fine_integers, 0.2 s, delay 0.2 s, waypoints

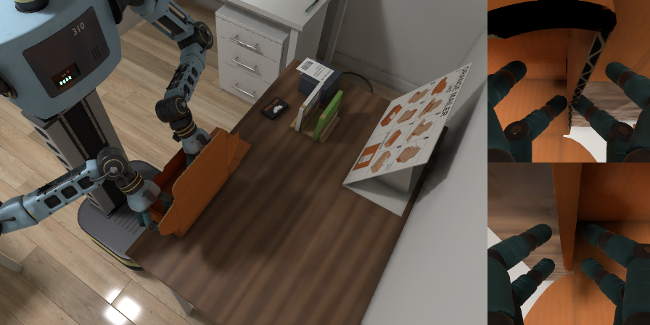R 435 -120 868, 57 1 -82, -2 100 0, 26, tips 19 -22 131, 19 20 130, -19 20 130, -19 -22 130. L 422 107 841, 56 1 -83, -3 100 0, 69, tips 18 40 131, 19 -45 131, -19 -9 131, -19 11 131. Base. Camera 819 -337 1776, -29 46 -84, 83 56 1
43499,-11992,86782,-300,25318,67,2565,1868,-2228,13057,1857,1957,12978,-1857,2003,13032,-1857,-2204,13045,42179,10678,84055,-448,25499,67,6867,1819,3992,13094,1857,-4494,13099,-1857,-882,13104,-1857,1130,13133,0,0,0

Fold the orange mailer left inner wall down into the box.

43398,-10851,90548,-431,27474,109,2893,1867,-2181,12974,1857,2210,13103,-1857,2239,13093,-1857,-2228,13007,40889,10751,87062,-442,27402,-226,5426,1843,3548,13077,1857,-3402,13101,-1857,-850,13149,-1857,1069,13087,34,-8,-1
